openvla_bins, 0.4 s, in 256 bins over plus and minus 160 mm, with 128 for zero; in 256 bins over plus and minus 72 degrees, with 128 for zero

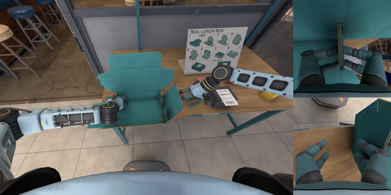R 203 23 581, -49 54 69, -87 -23 -44, 70, tips 19 -43 129, 19 43 129, -19 43 129, -19 -43 129. L -171 12 643, -8 -24 97, -100 5 -7, 0, tips 19 6 107, 19 -6 107, -19 -3 107, -19 10 110. Base. Head 0 54. Camera 1355, 0 -58 -81

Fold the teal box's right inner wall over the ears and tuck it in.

78 124 116 129 133 125 160 128 128 128 128 128 128 128 128 128 128 128 128 128 129 128 130 129 128 0 128 128 128 128 128 128 128 128 128 128 128 128 128 128 128 128 128
